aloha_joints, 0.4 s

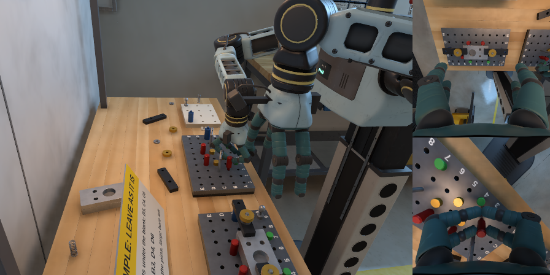R joints 72 15 -92 100 -103 93 132, 359 -1 47, -10 -10 -99, -69 72 0, 0, tips 19 -6 108, 19 7 108, -19 14 109, -19 -14 109. L joints 134 71 -120 118 -73 94 -47, 402 301 251, 0 0 -100, 0 -100 0, 112, tips 19 66 131, 19 -66 131, -19 -66 131, -19 66 131. Torso joints 739. Base. Camera 605 666 516, -20 -84 -50, -98 18 9
[2.331, 1.246, -2.103, 2.056, -1.281, 1.640, -0.812, 1.00, 0.019, 0.066, 0.131, 0.019, -0.066, 0.131, -0.019, -0.066, 0.131, -0.019, 0.066, 0.131, 1.254, 0.266, -1.601, 1.744, -1.800, 1.617, 2.300, 0.00, 0.019, -0.006, 0.108, 0.019, 0.007, 0.108, -0.019, 0.014, 0.109, -0.019, -0.014, 0.109, 0.739, 0.000, 0.000, 0.000]

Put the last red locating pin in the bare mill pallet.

[2.331, 1.246, -2.103, 2.056, -1.281, 1.640, -0.812, 1.00, 0.019, 0.066, 0.131, 0.019, -0.066, 0.131, -0.019, -0.066, 0.131, -0.019, 0.066, 0.131, 1.248, 0.263, -1.607, 1.737, -1.808, 1.609, 2.297, 0.00, 0.019, -0.006, 0.108, 0.019, 0.007, 0.107, -0.019, 0.012, 0.108, -0.019, -0.012, 0.108, 0.739, 0.000, 0.000, 0.000]
